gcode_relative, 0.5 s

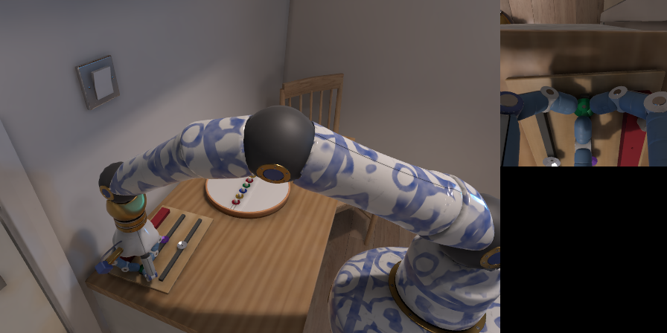R 618 176 16, 0 0 -100, 92 -39 0, 16, tips 0 -16 131, 14 8 131, -15 8 131. Base. Camera 204 462 626, 38 -72 -58, -88 -48 3

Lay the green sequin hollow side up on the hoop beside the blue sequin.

G91 G1 X-3.3 Y-32.6 Z47.0 A1.6 B-6.8 C-0.1 S0.9
